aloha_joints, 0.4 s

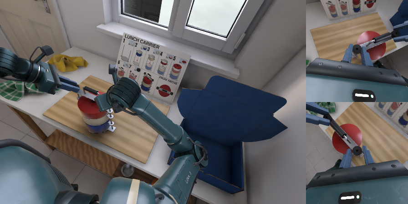R joints 54 31 -42 132 -122 97 31, 412 -55 965, 44 43 -78, 70 -72 0, 34. L joints 118 55 -116 128 -105 38 36, 450 98 966, 48 -51 -71, -74 -68 -1, 25. Torso joints 315. Base. Camera 74 -215 1387, 67 -1 -74, 15 -98 14
[2.058, 0.954, -2.032, 2.241, -1.826, 0.671, 0.622, 0.23, 0.939, 0.541, -0.738, 2.304, -2.137, 1.699, 0.533, 0.31, 0.315, 0.000, 0.000, 0.000]

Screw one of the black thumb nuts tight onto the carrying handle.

[2.058, 0.954, -2.032, 2.239, -1.817, 0.669, 0.616, 0.16, 1.221, 0.495, -0.951, 2.097, -1.884, 1.812, 0.616, 0.31, 0.316, 0.000, 0.000, 0.000]
